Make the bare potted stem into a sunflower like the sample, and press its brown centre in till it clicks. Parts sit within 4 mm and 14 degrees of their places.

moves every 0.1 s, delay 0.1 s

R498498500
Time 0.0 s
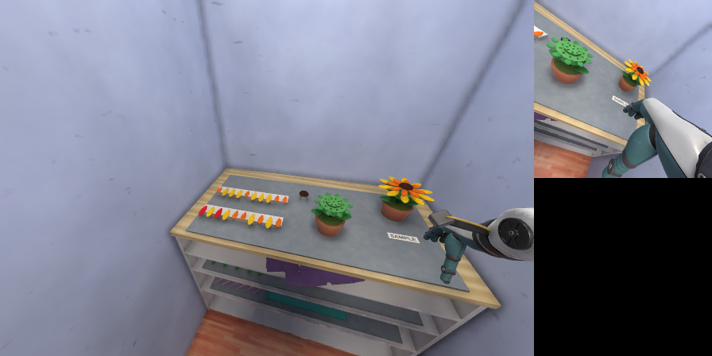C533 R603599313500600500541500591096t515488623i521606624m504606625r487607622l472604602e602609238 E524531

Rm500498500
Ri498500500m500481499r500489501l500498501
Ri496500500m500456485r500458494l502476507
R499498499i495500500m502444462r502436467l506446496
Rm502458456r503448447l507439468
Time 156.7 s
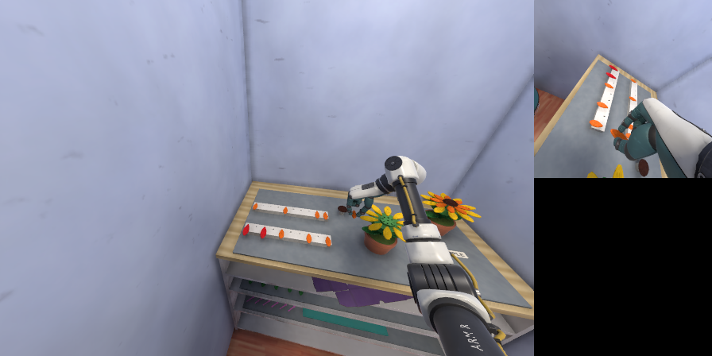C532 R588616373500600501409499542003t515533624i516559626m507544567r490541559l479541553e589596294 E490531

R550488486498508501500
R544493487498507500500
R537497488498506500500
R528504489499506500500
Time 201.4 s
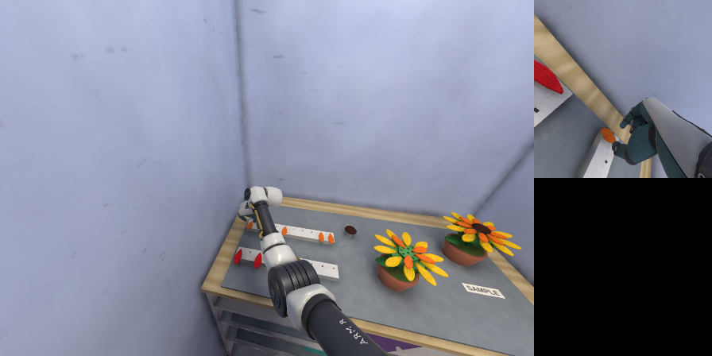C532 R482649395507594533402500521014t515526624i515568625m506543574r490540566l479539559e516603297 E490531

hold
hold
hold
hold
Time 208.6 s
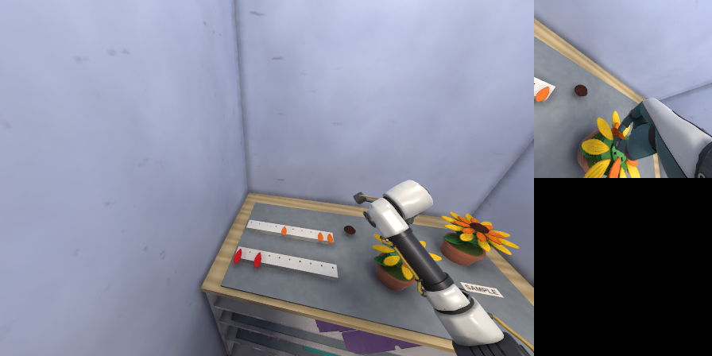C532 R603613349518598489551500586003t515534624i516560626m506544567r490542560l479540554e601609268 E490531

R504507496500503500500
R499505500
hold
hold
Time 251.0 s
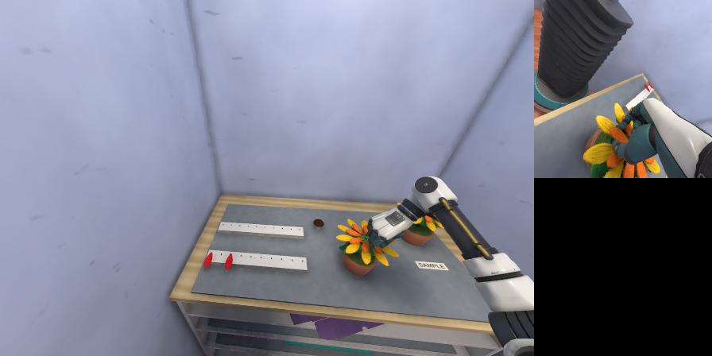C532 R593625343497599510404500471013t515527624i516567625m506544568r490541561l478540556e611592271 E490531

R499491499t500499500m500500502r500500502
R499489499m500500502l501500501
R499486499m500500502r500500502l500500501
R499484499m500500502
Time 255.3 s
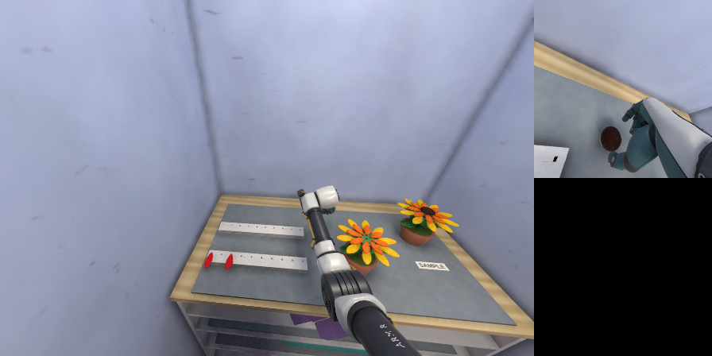C532 R564649401500600500543500590040t515509624i515584625m506543574r490541566l479539560e547612299 E490531

R499515499
R499512498
R499508498
R499505499
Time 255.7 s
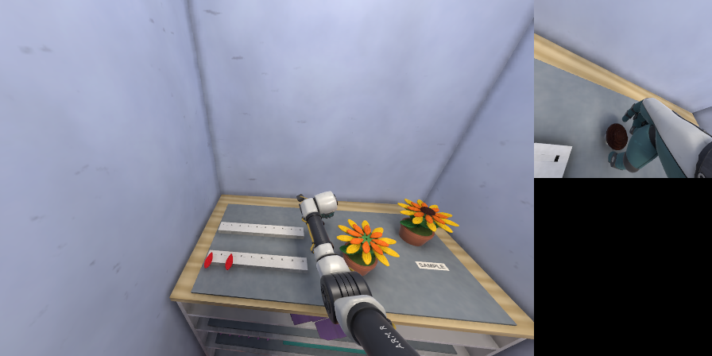C532 R564655401500600500543500590040t515509624i515584625m506543574r490541566l479539560e546612299 E490531

R499502499
hold
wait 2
Rt500507500i500495500
R500498499
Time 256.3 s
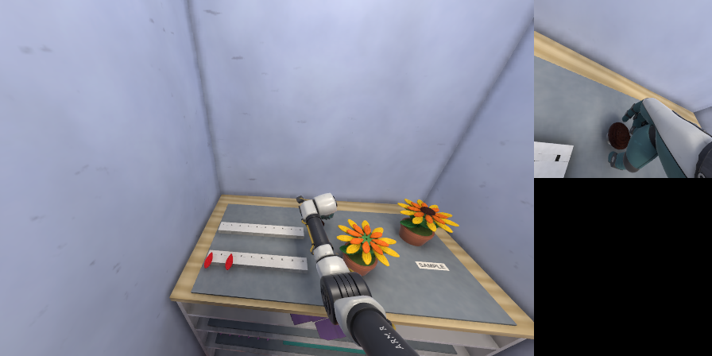C532 R564657401500600500543500590040t515509624i515584625m506543574r490541566l479539560e546613298 E490531

Ri500495500
Rt500504500i500495500
Ri500495500
Ri500497500m500500499l500500499
Rt501505500i501496500m500500497r500500497l500500497
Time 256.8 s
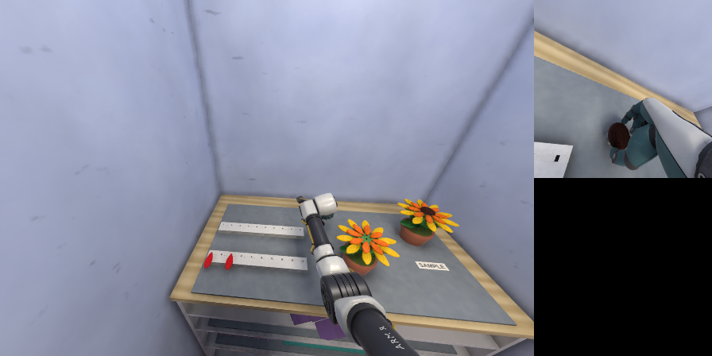C532 R564657401500600500543500590031t514515624i515578626m506543574r490541566l479539560e546612299 E490531

hold
R499496499t501507499i501494499m500500497r500500497
R499492499i500493499m500500497r500500497l501501498
R499487499m500500497l501501498
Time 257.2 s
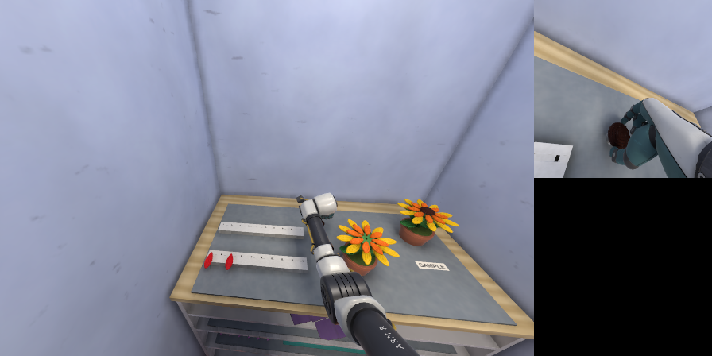C532 R564657401500600500543500590029t515516624i516578626m506543571r490540563l478540557e546612299 E490531

R499484498m500500497r500501497l500501498
R499482498m500500497l500500498
R499481499
R500480499
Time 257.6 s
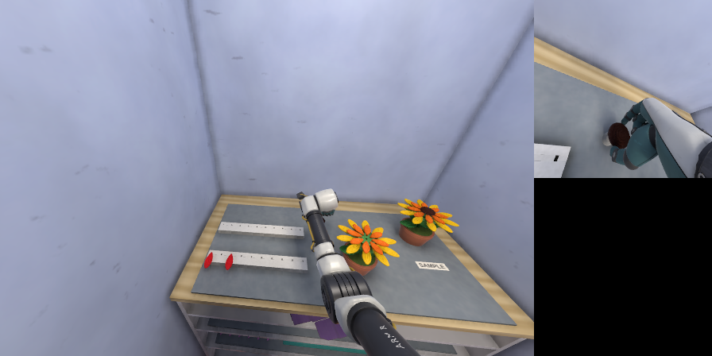C532 R564651401500600500543500590028t515517624i515577625m506543567r490541560l478541554e547612299 E490531

R501478498
R503474495501500500500
R507468491
R513462484501500499500
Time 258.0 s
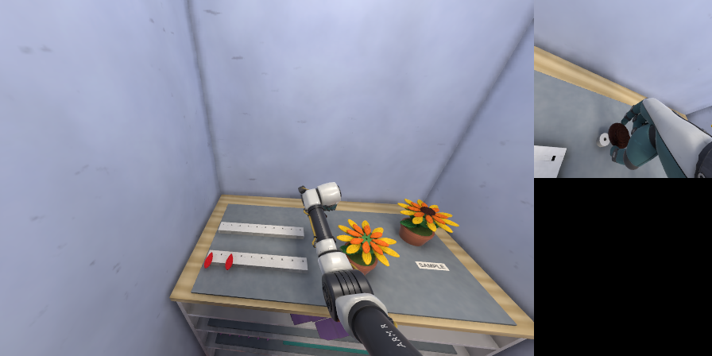C532 R565642400500600501543499590027t515518624i515576625m506543566r490541559l478540554e547611299 E490531

R518457477501500499500t500506500i501494500m500501500
R522454468501500499500
R525453459
R527456452
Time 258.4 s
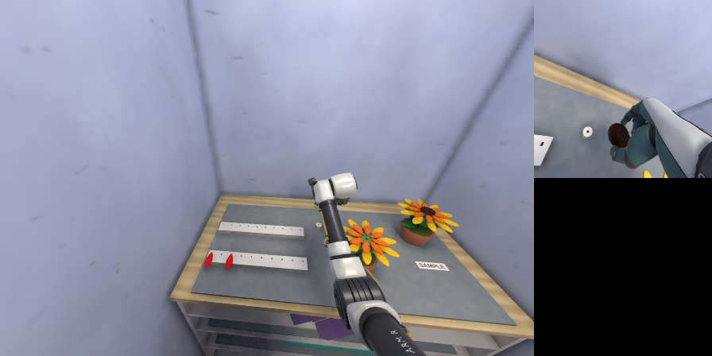C532 R572626391501600503543497590026t515518624i516575626m506544566r490541559l478540554e554614296 E490531

R526461448
R524468448
R521475450
R519483454498500501500
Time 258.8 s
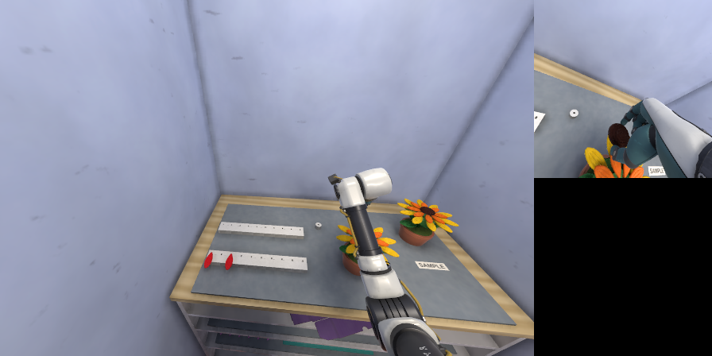C532 R582612371502600503543497590026t515519624i516575626m506544566r490541559l478540554e571617289 E490531

R516489459
R512496466498501501500t500507499i500493499
R507503474498500501500
R503507484
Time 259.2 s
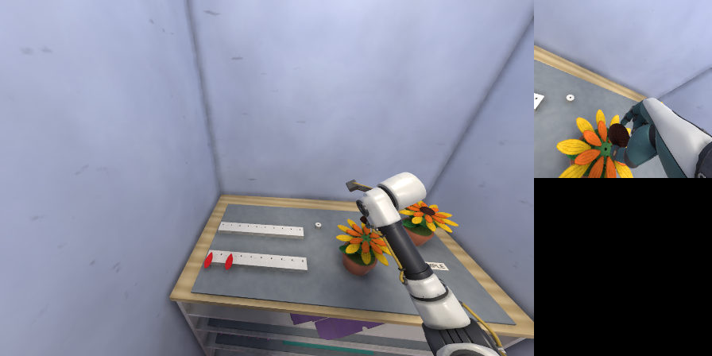C532 R588610357501600501543499590025t515519624i515574626m506544566r490541559l478540554e593613275 E490531

R501507493499500501500
R499505499
R498502501
hold
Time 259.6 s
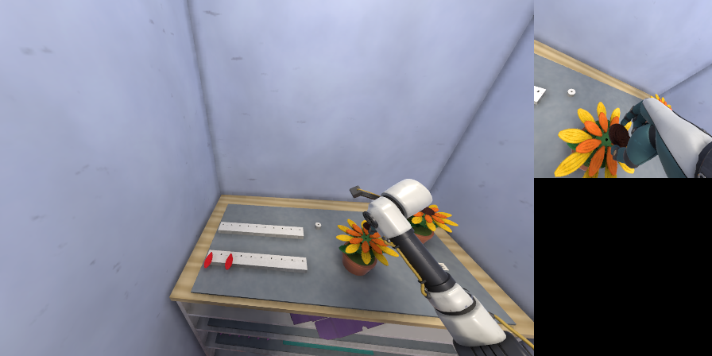C532 R589612354500600500543500590024t515520624i515574626m506544566r490541559l478540554e601609268 E490531

hold
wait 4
R498498500
hold
R498499500
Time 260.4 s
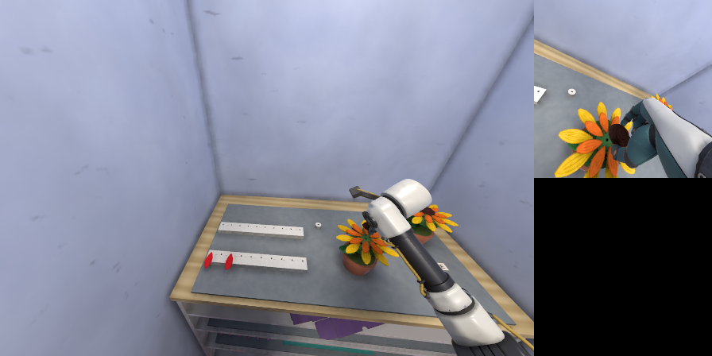C532 R589613354500600500543500590023t515521624i515573626m506544566r490541559l478540554e601609268 E490531

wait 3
R499499500
R500501500
R500503499500500499500
R499505499
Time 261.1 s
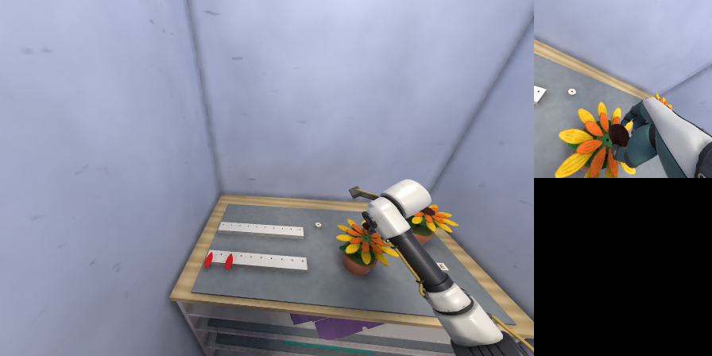C532 R589613354500600500543500590023t515521624i515573626m506544566r490541559l478540554e601609268 E490531

R498505499
R498505500
R499505500
R499505500
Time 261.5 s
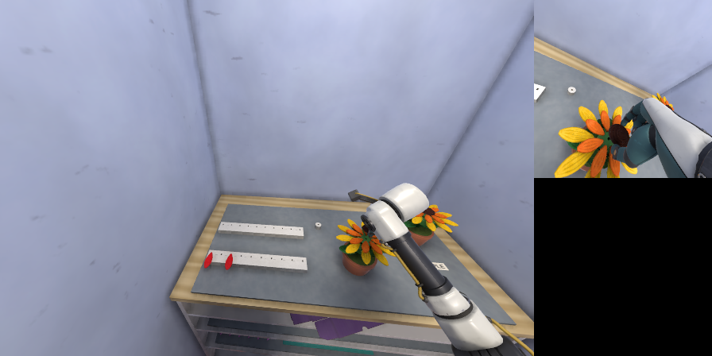C532 R589616354501600500543500590023t515521624i515573626m506544566r490541559l478540554e601611267 E490531

R499505500
R498504500
R498504500
R498504500t501506499i500494499
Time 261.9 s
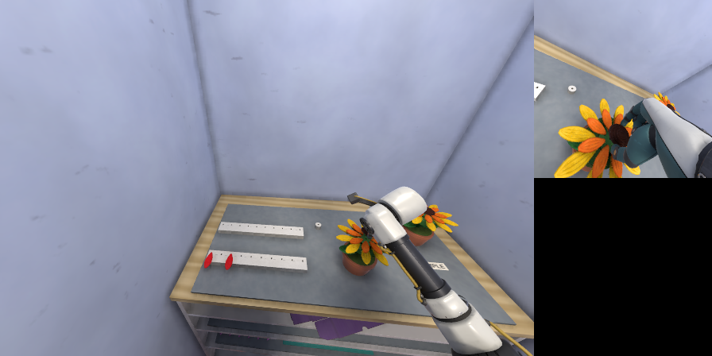C532 R589618354500600500543500590022t515521624i515573626m506544566r490541559l478540554e600612266 E490531

R499503500
R499502499
R499501499
hold
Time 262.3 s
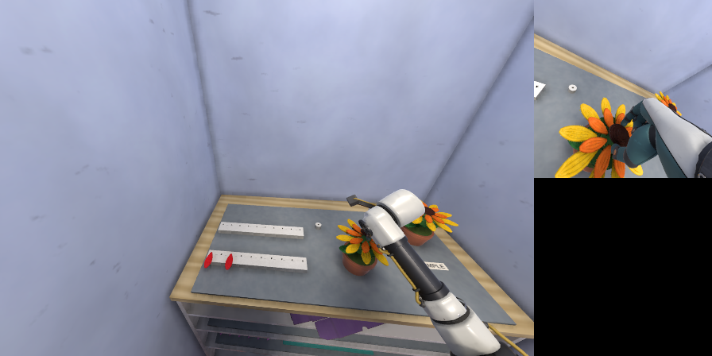C532 R589620354500600500543500590022t515521624i515572625m506544566r490541559l478540554e600612265 E490531

R498500500
hold
R499500500
R499500500
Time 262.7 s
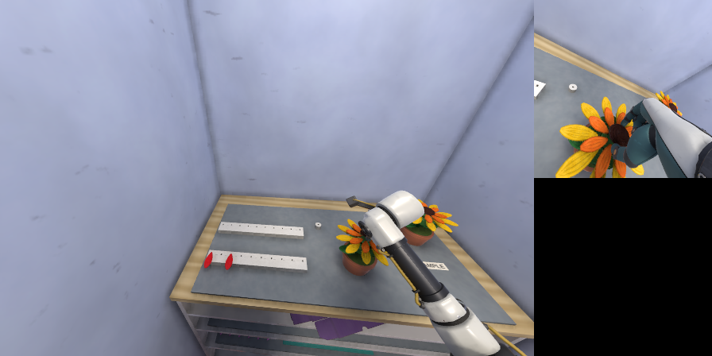C532 R589621354500600500543500590022t515522624i515572625m506544566r490541559l478540554e599613265 E490531

hold
R498500500
R499501500
R499503500
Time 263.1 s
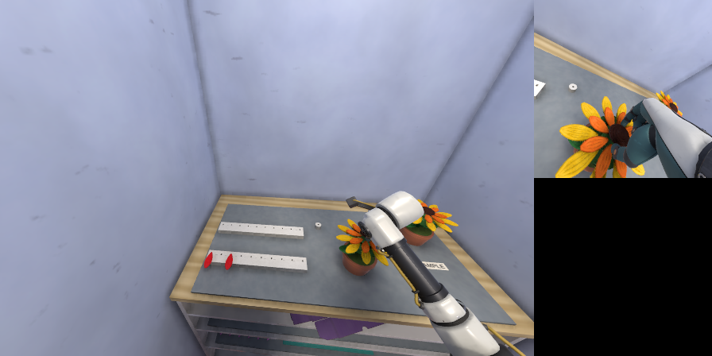C532 R589621354500600500543500590022t515522624i515572625m506544566r490541559l478540554e599613265 E490531

R499503499
R498503499
R498502499
R498502500
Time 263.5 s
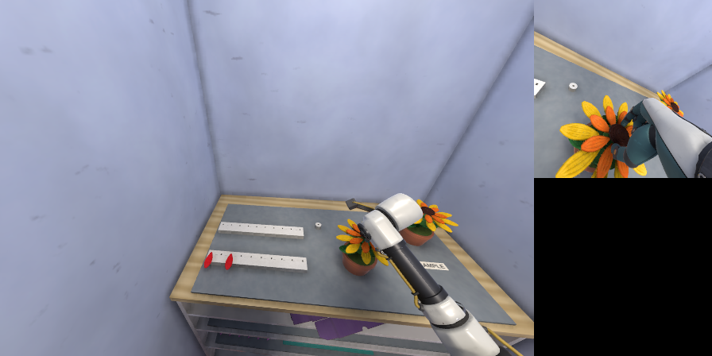C532 R589623354501600500543500590022t515522624i515572625m506544566r490541559l478540554e599614264 E490531

R499500500
R499498500
hold
hold
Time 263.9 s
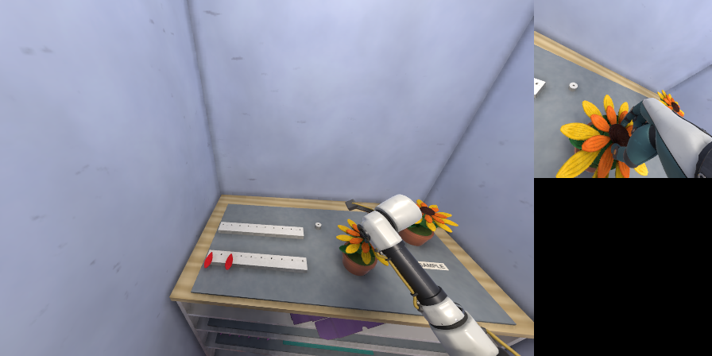C532 R589624354501600500543500590021t515522624i515572625m506544566r490541559l478540554e599614264 E490531

Rt499505499i501495499
hold
hold
hold
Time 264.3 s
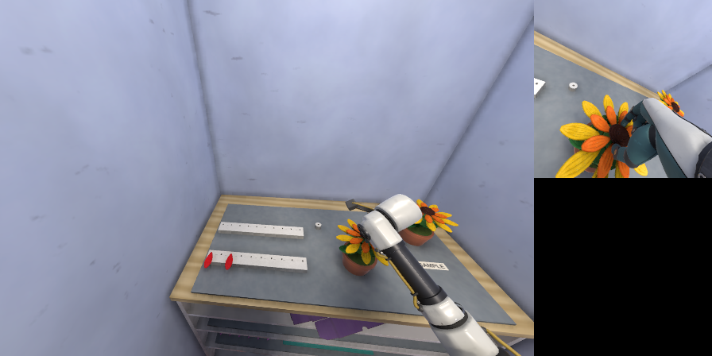C532 R589623354500600500543500590021t514522624i515572625m506544566r490541559l478540554e599614264 E490531

Rt500502500i500498500
Rt501500500i500501500
Rt500497500i500502500
Rt500496500i500504500
Rt500489500i500511500m500500502r500500502l500500502
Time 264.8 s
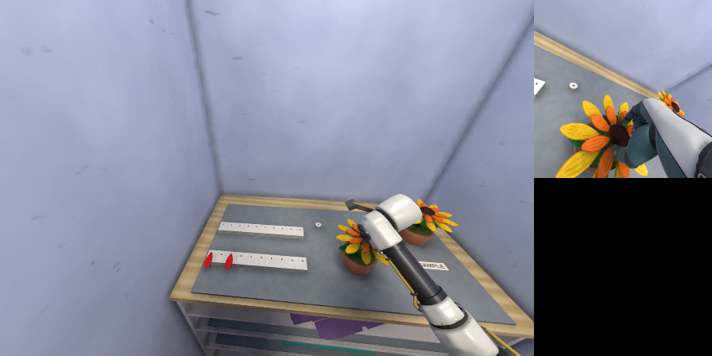C532 R589623354500600500543500590024t514520624i515574625m506544566r490541559l478540554e599614264 E490531

Rt501491500m500499505
Ri500507500m500500505
Ri500502500m500500505r500500502l500500502
Rm500500503r500500502
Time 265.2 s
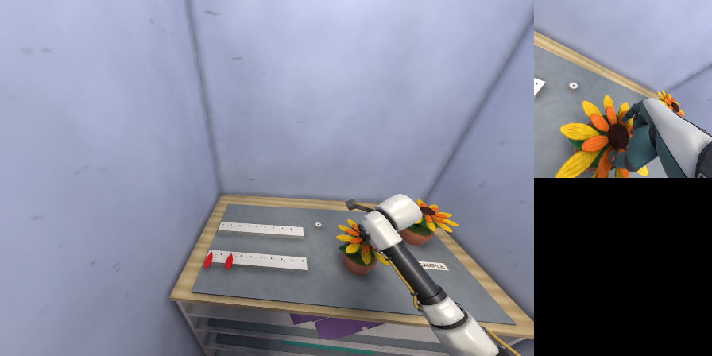C532 R589623354500600500543500590038t515511624i515584625m506544571r490541561l478540556e599614264 E490531

Rr500500502
Rm500500501r500500502l500500502
R499498499r500500502
R499495499
R499492499r500499501l501499501
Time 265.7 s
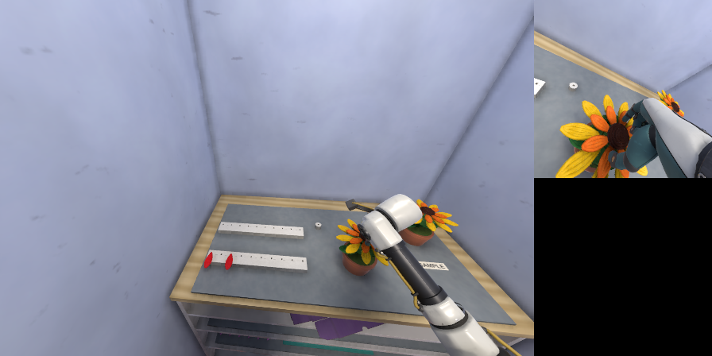C532 R589623354500600500543500590039t515510624i515584625m506544574r490541565l478540558e599614264 E490531

R498488500r500499501
R498486500
R498485500
R499486500
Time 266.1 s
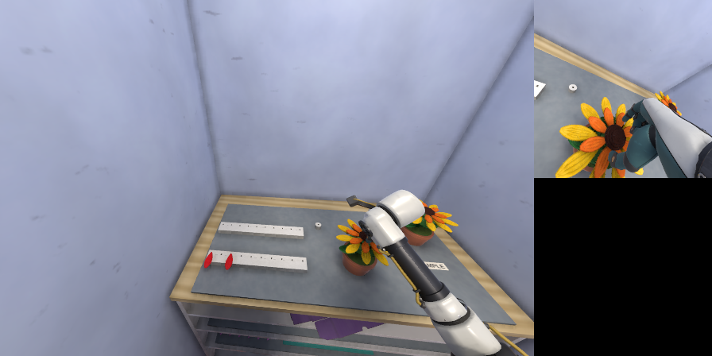C532 R589619354500600500543500590039t515510624i515584625m506544574r490540566l479539559e600612265 E490531

R499490500
hold
hold
hold
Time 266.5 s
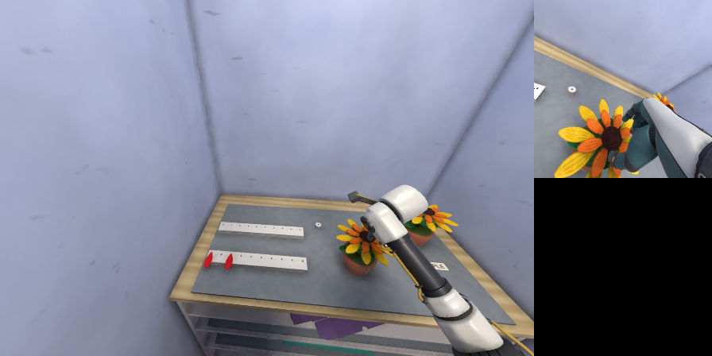C532 R589617354500600500543500590039t515510624i515584625m506544574r490540566l479539559e601611267 E490531

Rt501500501i500501500
Rt518510501i501511499m500500508r500500502
Rt545532493i504527494m498513535r499501521l500499507
Rt554556476i507549479m497559551r495531550l496509531
Rt535570459i509547473m498602523r493584543l487546544
Rt498567455i508528482m500591496r493601509l478575524
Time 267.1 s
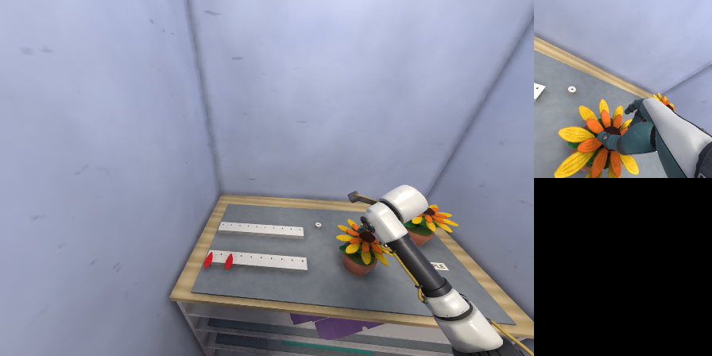C532 R589617354500600500543500590033t547527623i517603622m505547597r490539578l479538564e601611267 E490531

Rt488541470i505509492l481572496
Rt486517488i502503497m501513490l491539484
Rt496499502i497490509m500493505r500505496l502509493
Rt495485511i491461525m499452519r501479514l503494505
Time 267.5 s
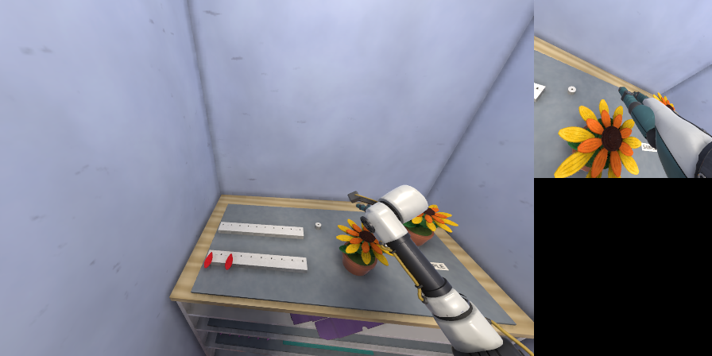C532 R589617354500600500543500590028t562601575i526640600m504647608r482641601l457617591e601611267 E490531

Rt487471514i491426527m500410499r504426515l509457514
Rt475460507i495425515m502411467r507403480l516427492
Rt468458495i500445501m503446450r507426452l516433465
Rt477472494i501474496r504469455l518467459
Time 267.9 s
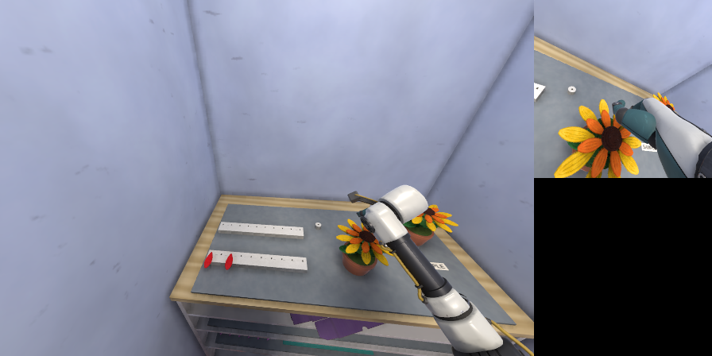C532 R589617354500600500543500590000t546575589i516575629m504560610r486570614l460571604e601611266 E490531

Rt488485496l507495475
Rt494496497i500495499m500499496r500499493l500500492
Rt497498498i500498500r500501496l500500496
R500501499t497498499i500498499m500500499r500501497
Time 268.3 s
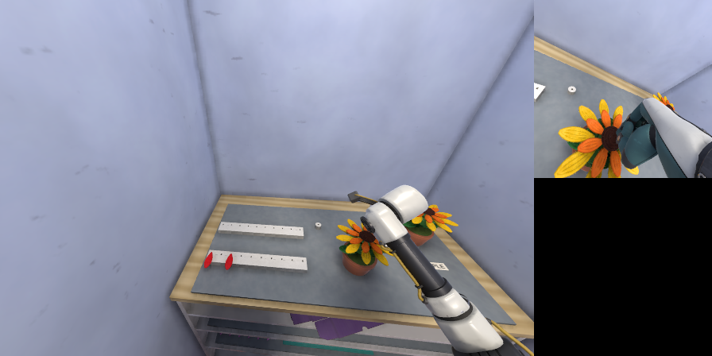C532 R589617354500600500543500590000t524547582i517550625m506544575r490539569l478539562e601611267 E490531

R500504498t498498499
R500506498
R499507499i500498500
R499506500
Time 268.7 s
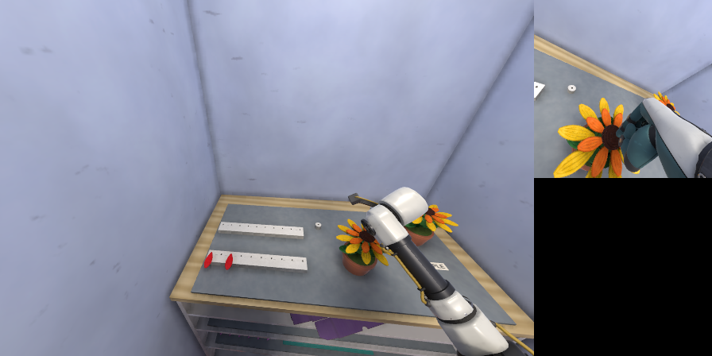C532 R590618353501600500543500590000t521544581i517548624m506544575r490540566l478539560e602610265 E490531

R498505500
R498505500
R498507500500500500500i500501500
R498509500
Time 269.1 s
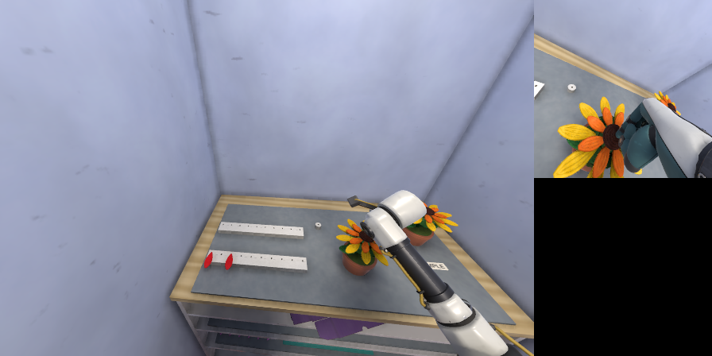C532 R590620354501600501543499590000t521544580i518546624m506544574r490540566l478539560e601611264 E490531

R498511499i499503501
R498512499i499504502
R498513499
hold
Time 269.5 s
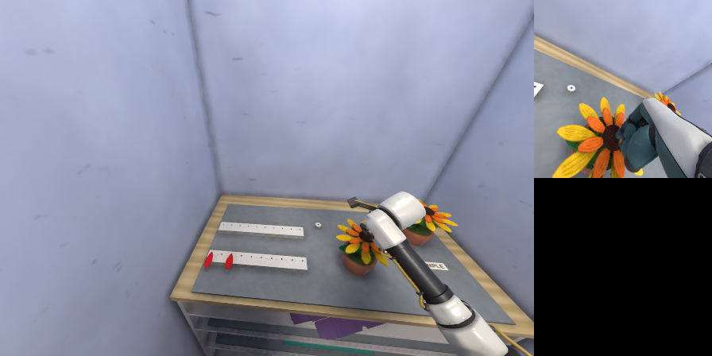C532 R590620354501600502543498590000t521544580i518544623m506544574r490540566l478539560e602612264 E490531

hold
R498508499
R498501499
R498490500
